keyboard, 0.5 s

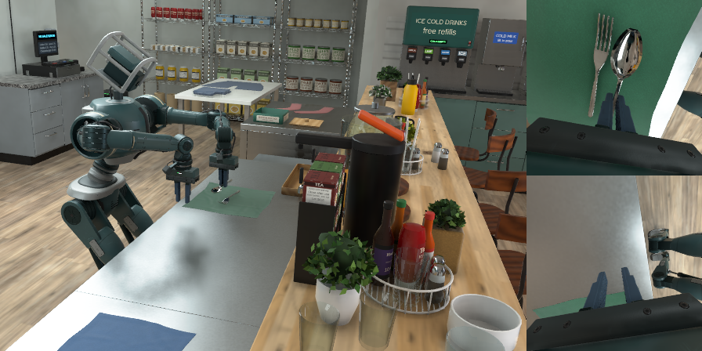R -264 678 1696, 0 100 1, -96 0 29, 26. L -132 696 1927, 0 100 1, -94 0 34, 7. Base. Camera 749, 1 32 95, 100 -4 0

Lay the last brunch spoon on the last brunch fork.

L> d31 f23 s12 q2 j1 x6
